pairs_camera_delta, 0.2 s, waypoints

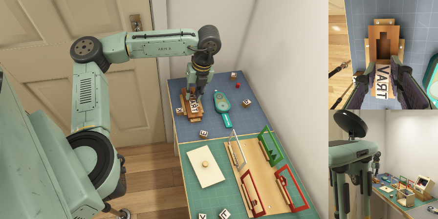R 114 -56 757, -7 60 79, 99 -5 13, 25. Camera 635, -6 -59 -80

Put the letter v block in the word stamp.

position x=-1 y=+2 z=+1 rotation rx=+0.2 ry=+2.6 rz=-1.9 grip=-9
